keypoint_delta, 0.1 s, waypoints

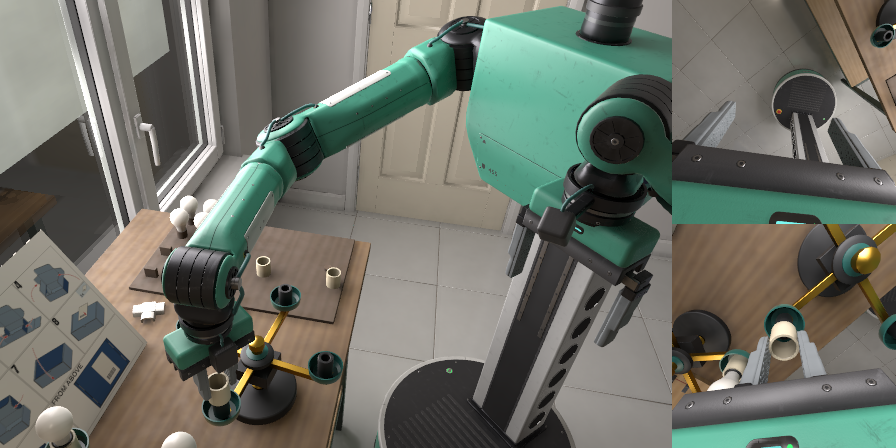R -148 648 466, 0 100 0, 76 0 65, 32. L 260 397 406, 0 100 0, -54 0 84, 110. Base. Camera 840, 2 60 80, 100 -4 0

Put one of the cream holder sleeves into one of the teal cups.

R500536500505499504497499498 L500500500500500499500500499 B500500500
